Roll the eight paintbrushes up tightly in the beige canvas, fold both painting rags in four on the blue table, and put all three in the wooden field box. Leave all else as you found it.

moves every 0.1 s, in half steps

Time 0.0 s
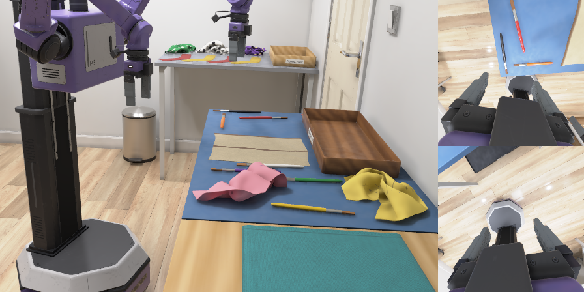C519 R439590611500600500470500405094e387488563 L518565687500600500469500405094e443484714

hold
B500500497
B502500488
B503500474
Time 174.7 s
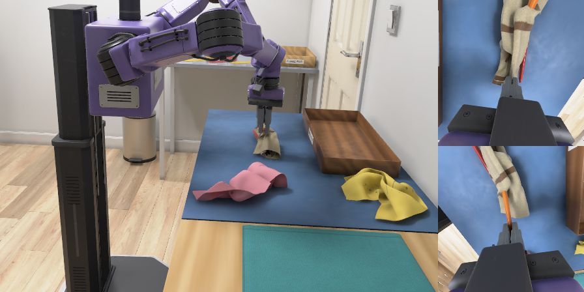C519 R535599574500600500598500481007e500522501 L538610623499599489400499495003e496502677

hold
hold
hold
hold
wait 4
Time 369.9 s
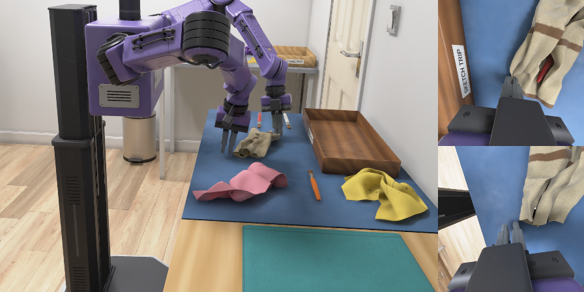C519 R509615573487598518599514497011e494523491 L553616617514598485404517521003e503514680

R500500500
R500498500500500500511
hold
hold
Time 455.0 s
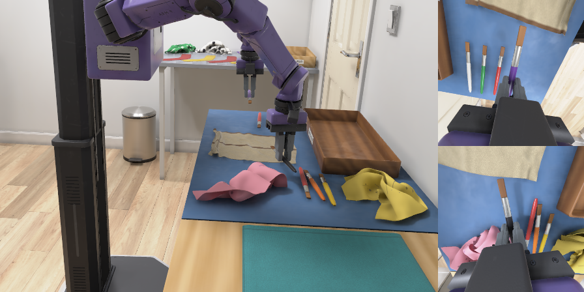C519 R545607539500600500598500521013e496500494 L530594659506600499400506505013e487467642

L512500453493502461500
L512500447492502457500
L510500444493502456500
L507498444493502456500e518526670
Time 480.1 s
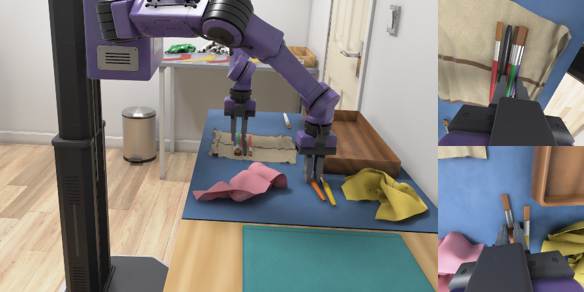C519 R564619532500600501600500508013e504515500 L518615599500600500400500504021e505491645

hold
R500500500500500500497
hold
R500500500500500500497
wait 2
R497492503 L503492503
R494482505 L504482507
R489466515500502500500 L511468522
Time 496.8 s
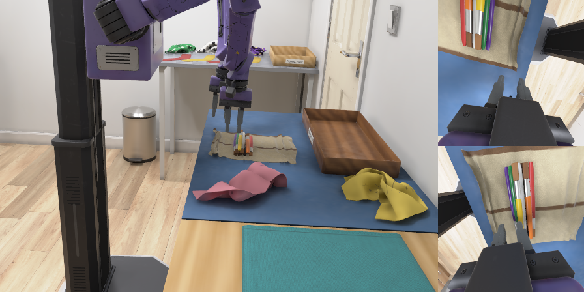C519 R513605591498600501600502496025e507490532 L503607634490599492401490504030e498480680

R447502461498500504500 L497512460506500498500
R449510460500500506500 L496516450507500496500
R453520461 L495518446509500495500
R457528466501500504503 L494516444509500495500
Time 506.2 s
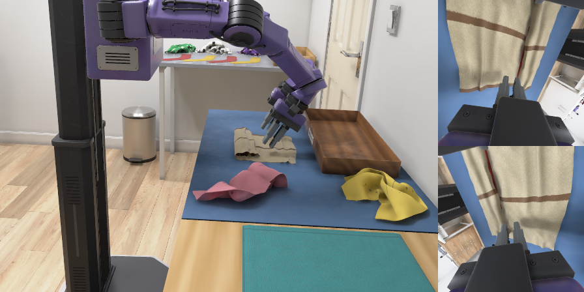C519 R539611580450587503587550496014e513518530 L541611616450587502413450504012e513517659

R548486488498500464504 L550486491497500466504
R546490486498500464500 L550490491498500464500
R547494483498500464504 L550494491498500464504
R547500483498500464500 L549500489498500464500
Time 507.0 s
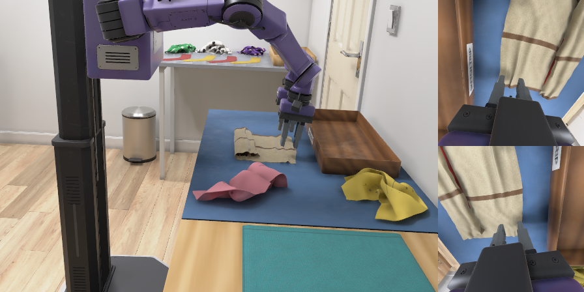C519 R554610576488599501599512496028e512508525 L557610614488599501401488504028e512508660

R520512496500500479500 L520512496497500479500
R511506498 L511506498
hold
hold
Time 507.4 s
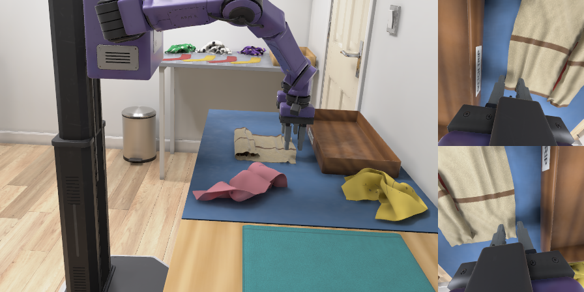C519 R558612575500600501600500496028e512507525 L560612613500600500400500504028e512506660

hold
R501508502 L501508502
R501516502 L500518500
R500526503 L500526500
R503530503e504526505 L500530500
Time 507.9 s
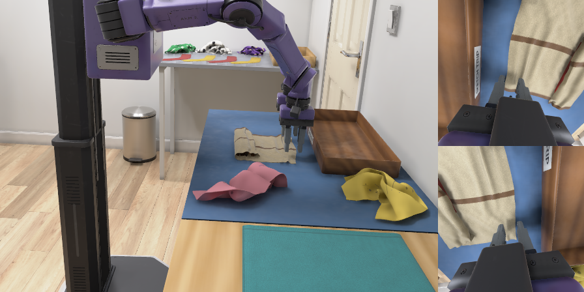C519 R558614575500600501600500496028e512508526 L561614613500600500400500504028e512508659

R503530503 L503528500
R501526504 L500526500
R501516502 L500516500
hold
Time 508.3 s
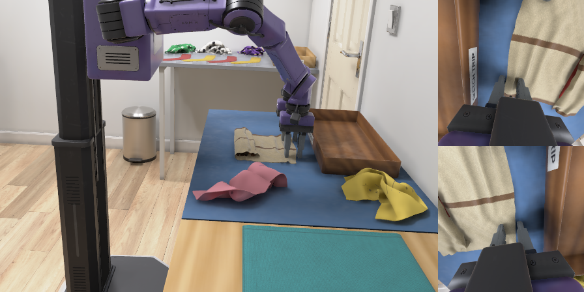C519 R558618576500600501600500496028e513512527 L561618613500600500400500504028e512511658

R500502500 L500502500
hold
hold
hold
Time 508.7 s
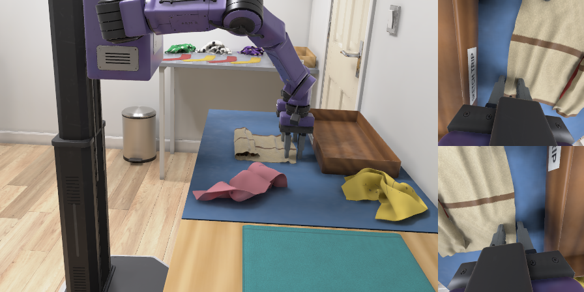C519 R558619576500600501600500496028e513512527 L561619613500600500400500504028e513512658

hold
hold
R497500500500500500496 L497500500501500502496
R496500501 L496500501
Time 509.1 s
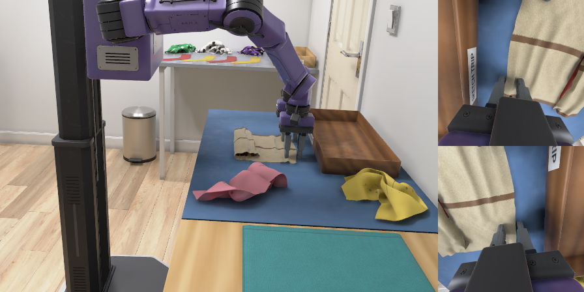C519 R558619576500600501600500496024e513512527 L561619613500600500400500504024e513512658

R494500500500500500496 L494500500500500500496
R494500500 L494500500
R494500500500500500496 L494500500500500500496
R494500500 L493500501
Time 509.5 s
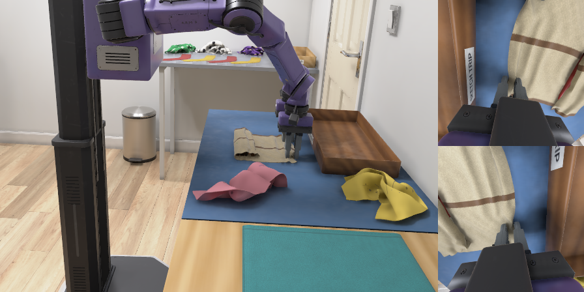C519 R558619576500600501600500496016e513512527 L560619613500600500400500504016e512511658

R494500500500500500496 L493500501500500500496
R494500500
R496500501498500501497 L497500500500500500497
hold
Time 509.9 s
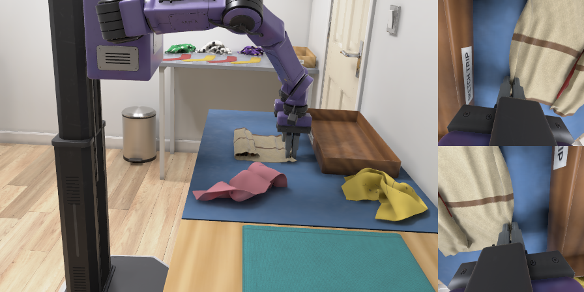C519 R557619576500600501600500496008e513511527 L559619613500600500400500504009e512510658

R498500501500500500497 L500500500500500500497
L500500500
L500500500500500500497
hold
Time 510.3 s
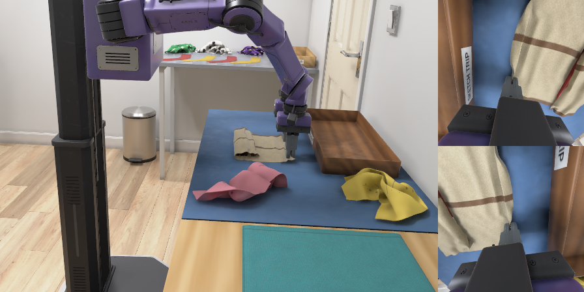C519 R556619576500600501600500496003e513511527 L559619613500600500400500504002e512510658

R500500500500500500497
L500500500500500500506
hold
R500498500500500500506 L500498500
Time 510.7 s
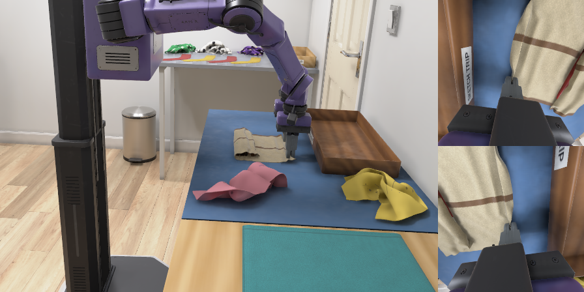C519 R556619576500600501600500496002e513511527 L559619613500600500400500504003e512510658

R500494500 L500494500
R500486500 L498486501
R500476500 L498476501
R498466501 L496464501
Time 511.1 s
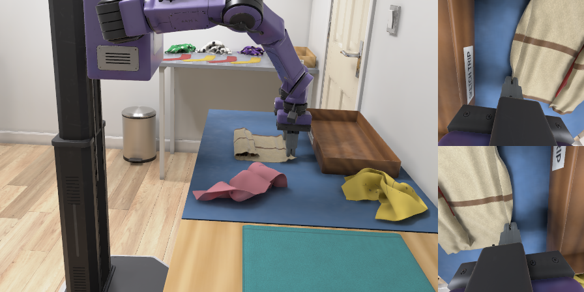C519 R556617576500600501600500496003e512509526 L559617613500600500400500504003e512509659

R497456503 L496454501
R493448504 L491446502e492460518
R487444503 L486444505500500500500e489454520
R479446503 L477446504e487454522
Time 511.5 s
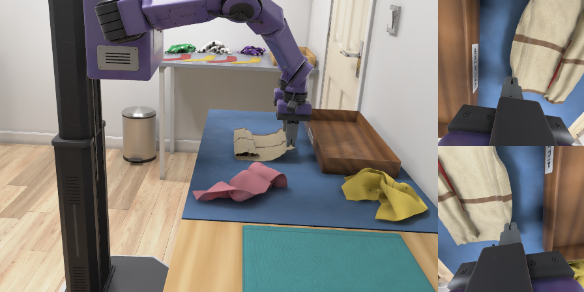C519 R555609576500600501600500496003e511504525 L558609614500600500400500504003e511502661

R473448502 L471448504e485452519
R469450503499500498500 L469450503500500500500e483452517
R464452505 L464452505500500497500e480448517
R461456504499500496500 L461456504
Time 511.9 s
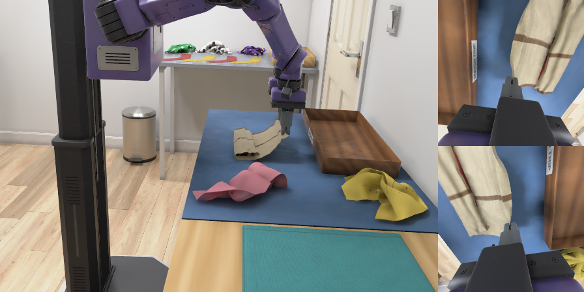C519 R551600577501600500600499496003e508496523 L553600614501600500400501504003e508494664

R456462504500500494500e478458484 L456460504500500494500
R454466505501500492500e477456486 L453464504501500492500
R453468504499500490500e475456490 L451466505499500490500
R453468504499500490500 L450468506499500490500
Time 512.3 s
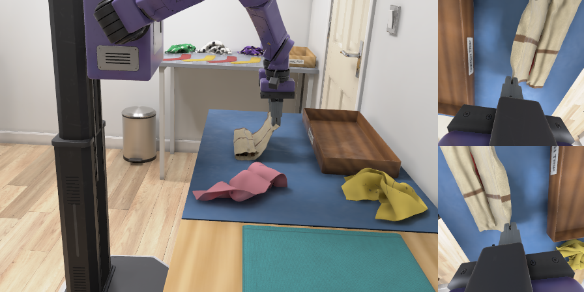C519 R543594577506600501600494496003e504488520 L545593615506600500400506504003e503484666

R450472504498500491500 L450472506499500490500
R449476505498500491500 L447476506499500490500
R446480505499500490500 L446480505501500492500
R446484505499500490500 L444484503501500492500
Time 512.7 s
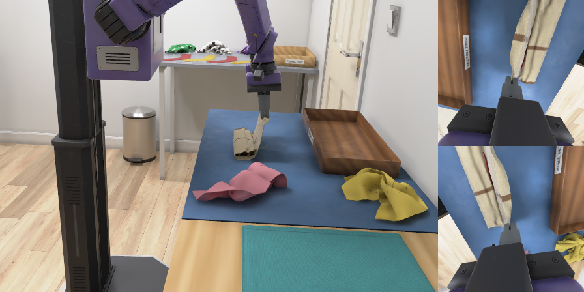C519 R535589578512599500599488496003e500480521 L536589616512599499401512504003e497475666

R443488505501500492500e477462510 L443486505501500492500
R443492505499500493500e479466513 L443490505499500490500e463458482
R444496503499500493500e479470516 L444496506498500491500
R449500505499500493500e482472521 L450500504499500493500
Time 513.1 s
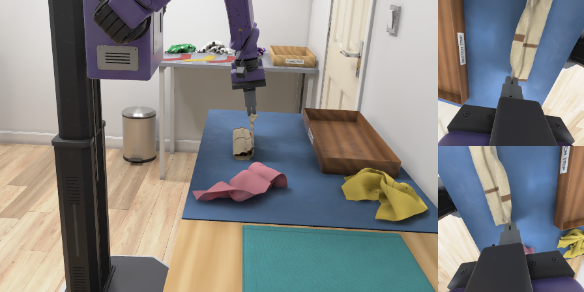C519 R525588579517599500599483496003e496474523 L527587616517598499402517504003e491468663

R457504506499500493500 L456504504500500494500
R467506505500500494500 L466506503500500494500
R477506501 L476506503
L486504502
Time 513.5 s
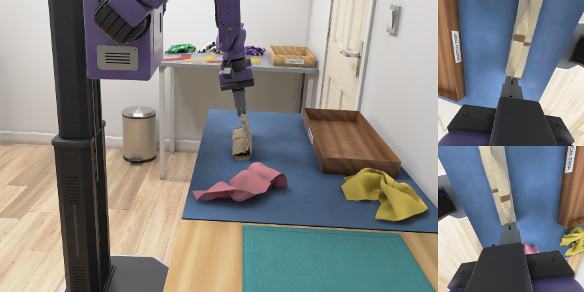C519 R519589579520598499598480496003e494470527 L520588617521598499402521504003e486464657

R494500500
hold
hold
hold
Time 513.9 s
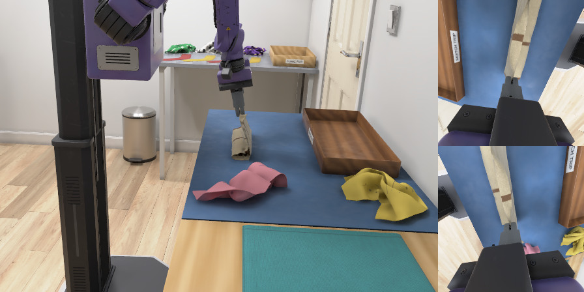C519 R518589579520598500598480496003e493470527 L520588617521598499402521504003e486463657

R500500500
hold
hold
R494502500 L494502500
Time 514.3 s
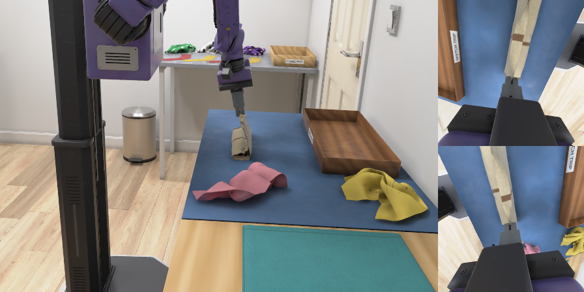C519 R518589579520598500598480496003e493470527 L520588617521598499402521504003e486463657

R486504502 L487506501
R473510502 L474512501500500503500
R462516502500500503500 L463518503
R454524503 L454526503500500506500
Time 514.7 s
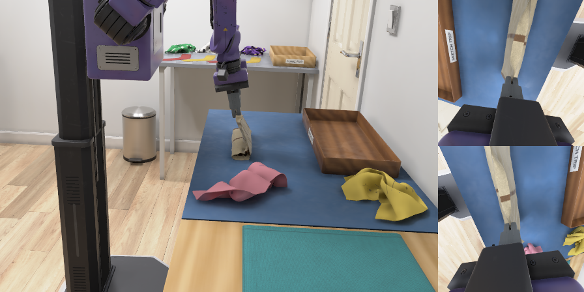C519 R515590579520598500598480496003e493469530 L516590617520598499402520504003e485463654

R452532502501500507500e513510521 L453534504500500506500
R454538503501500507500e518518521 L456540501501500507500
R459544501501500510500 L459544501499500508500
R464548502501500510500 L463548500501500510500
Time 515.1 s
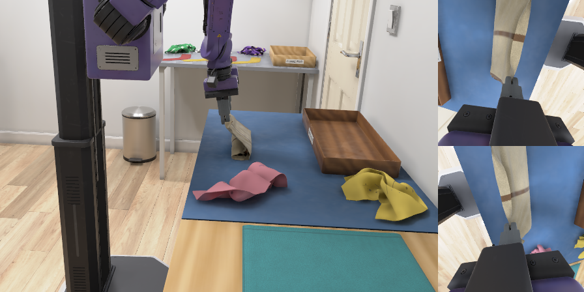C519 R507596580516599500599484496003e496472534 L509596617516599499401516504003e485464646

R470550502501500510500 L467550502499500511500
R476554503501500513500 L476554503501500513500
R483556502501500513500 L483556502501500513500
R489558499502500514500 L490558501502500514500
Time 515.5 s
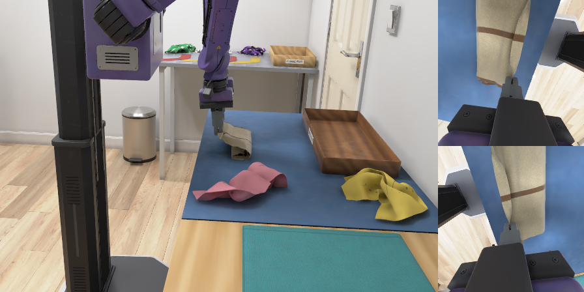C519 R502605580509600500599491496003e501478538 L504605618509600499401509504003e489470640

R497558500502500514500 L497556500502500514500
R504554499501500513500e532554494 L504554499501500513500
R510548499501500510500 L511548501501500510500
R513534499 L514536501
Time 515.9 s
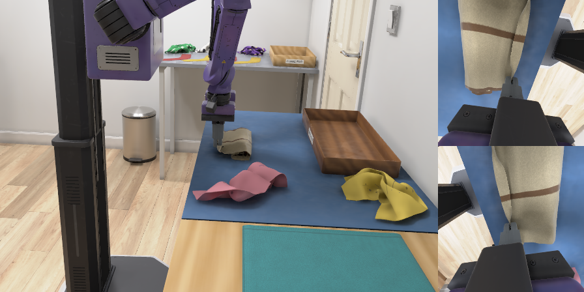C519 R502615580501600500600499496003e506487538 L504615618501600500400501504003e498480642

R513522499 L513522499500500503500
R508510501 L509510498
hold
hold
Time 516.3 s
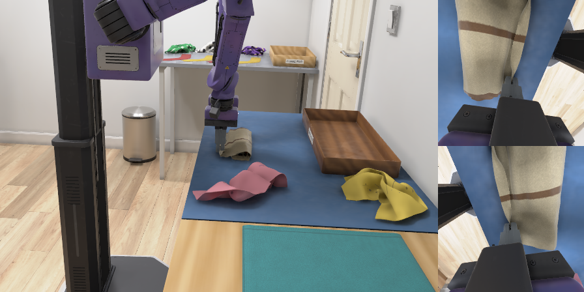C519 R504617580501600500600499496003e507490538 L506618617500600500400500504003e501483644

hold
hold
hold
R500500497500500500510 L500500503500500500510
R499502496 L500500506
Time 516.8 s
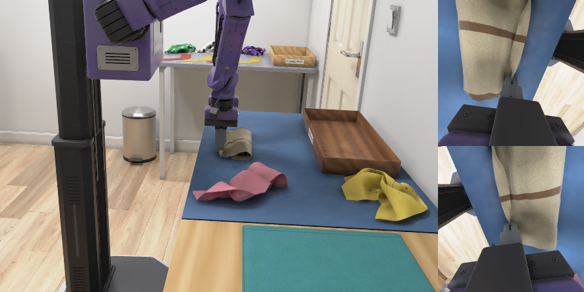C519 R504617580501600500600499496012e507490538 L506618617500600500400500504011e501483644

R498502494 L498502507
R495502494 L495502507
R488500489 L488500511
R481500485 L482500516500500500497e492492488
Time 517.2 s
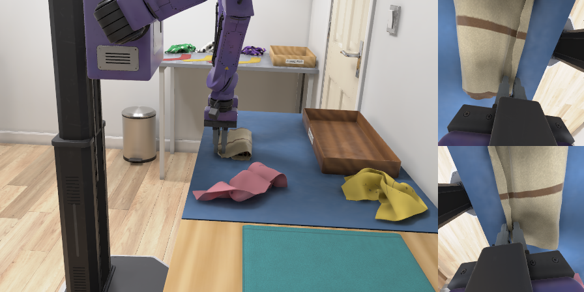C519 R504618579501600501600499495013e507490537 L506618619500600500400500504013e500483643

R471500482 L473498521e488488484
R467498484500500500503 L469498519500500500506e487488482
R468490488500500503500 L469492516500500503500e491488502
R475480493500500506504 L475482511501500504508e502488533
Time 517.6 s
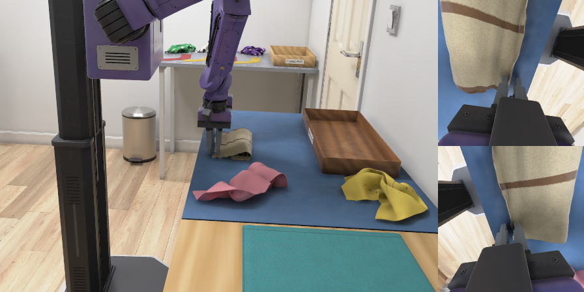C519 R499617576500600500600500495016e506488537 L501617622500600500400500504016e498481641

R485470498499500508500 L486470505501500507500e511488570
R493462501501500510513 L493462501499500508512
R504460505 L503460495498500507500
R515460508504500502509 L512460492495500504510
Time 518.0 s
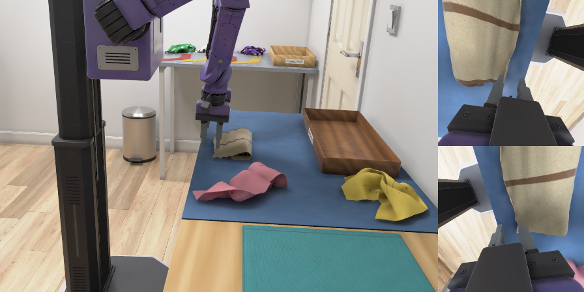C519 R497612576496600501600504495033e504484533 L499613622497600500400497504032e500478653

R523466509 L521466487
R530470511504500499509 L528470486497500500509
R536476511504500499500 L535476485496500498500
R540480513504500499510 L539480484496500498510
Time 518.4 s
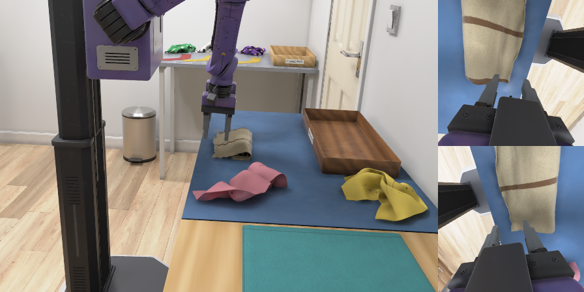C519 R501607577496600503600504496051e503482528 L502607620496600498400496504051e499477661

R540484513504500499500 L541484483494500500500
R543490513504500499510 L542488482496500498510
R543494516506500498500e507516481 L541494480495500497500
R544498517506500495508e508518485 L543498479495498497508
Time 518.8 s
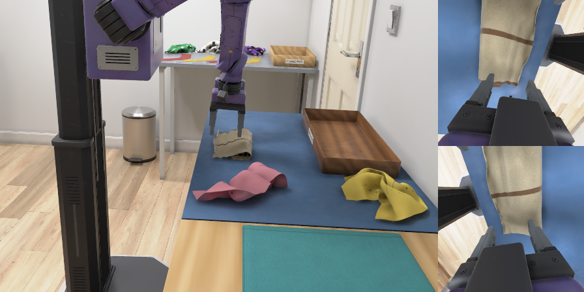C519 R509604580497600506600503496071e503483525 L510604617497600495400497504071e500479665

R544500517506500495500e508518491 L543502479495500497500
R543504516506500495506 L540504479495500497506
R537504515 L535504483495500497500
R530506513505500496500 L529504485495500497500
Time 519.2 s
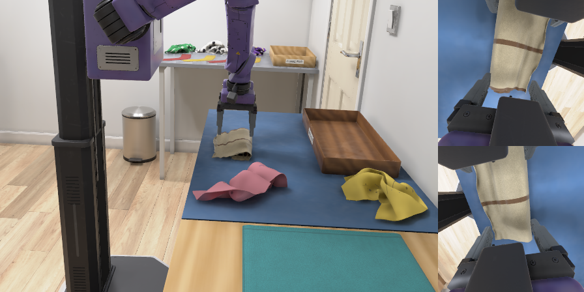C519 R516604583500600509600501496085e504486524 L517604614499600492400499504085e502482666

R522504510 L522504489
R517504507 L513504491496500498500
L509502495
L503500497
